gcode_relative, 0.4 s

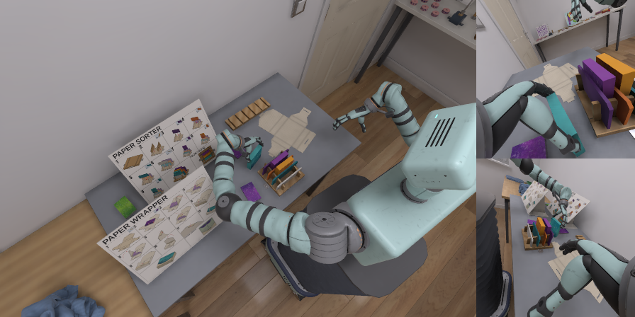R 310 -240 192, -31 25 -92, 63 77 0, 81, tips 12 -22 97, 18 100 97, 4 101 99. L 476 125 97, -38 -15 -91, -37 93 0, 81, tips 13 12 101, 18 -90 103, 3 -93 103. Base. Camera 66 488 1107, 38 -25 -89, -54 -84 1

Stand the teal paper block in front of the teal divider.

T1 G91 G1 X-0.2 Y-0.3 Z0.0
T2 G91 G1 X0.0 Y0.0 Z0.0 A0.0 B0.0 C0.0 S68.0
T2 M100 (thumb) -1.5 -10.1 2.7
T2 M100 (index) 0.1 18.1 2.6
T2 M100 (middle) -0.5 15.2 2.9
